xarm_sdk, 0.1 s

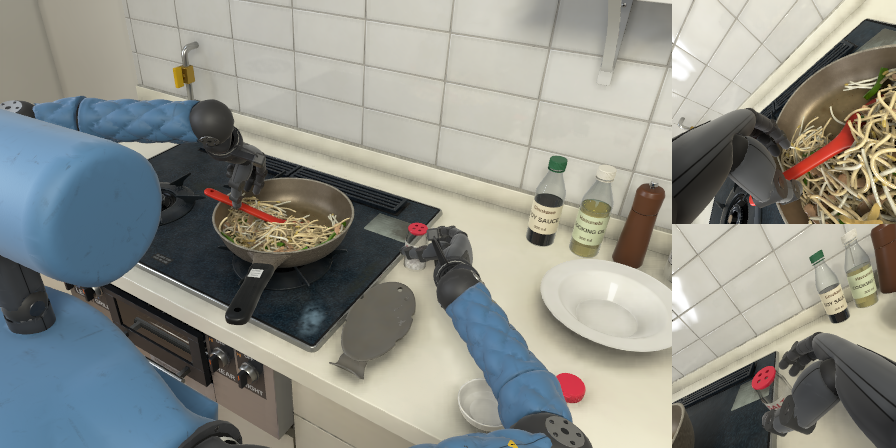R 746 -108 911, 33 86 -39, 93 -36 0, 61, tips 17 8 124, 27 85 125, 6 86 125, -13 40 67. L 637 227 966, -3 16 -99, -98 -21 0, 45, tips 17 -16 124, 26 -78 125, 6 -78 125, -13 -40 67. Camera -61 -439 1523, 70 46 -55, 54 -84 0
right.set_servo_cartesian([746.4, -107.9, 910.8, -179.7, -66.8, 68.6])
right.set_gripper_position(541)
right.move_thumb(17.1, 7.6, 123.6)
right.move_index(27.0, 84.7, 124.6)
right.move_middle(5.6, 85.7, 124.6)
right.move_ring(-13.1, 40.1, 66.9)
left.set_servo_cartesian([637.2, 226.9, 966.4, -179.9, 9.7, -77.9])
left.set_gripper_position(400)
left.move_thumb(17.0, -15.9, 123.7)
left.move_index(26.3, -77.6, 124.7)
left.move_middle(5.6, -77.7, 124.5)
left.move_ring(-13.1, -40.1, 66.6)

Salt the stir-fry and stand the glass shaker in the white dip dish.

right.set_servo_cartesian([748.7, -99.2, 908.0, -179.7, -66.8, 68.6])
right.set_gripper_position(472)
right.move_thumb(17.1, 11.5, 123.6)
right.move_index(27.0, 79.7, 124.6)
right.move_middle(5.6, 80.7, 124.6)
right.move_ring(-13.1, 40.9, 66.5)
left.set_servo_cartesian([637.0, 226.9, 966.7, -179.9, 9.6, -78.0])
left.move_thumb(17.1, -15.7, 123.7)
left.move_index(26.3, -77.0, 124.8)
left.move_middle(5.6, -77.1, 124.6)
left.move_ring(-13.1, -40.1, 66.5)
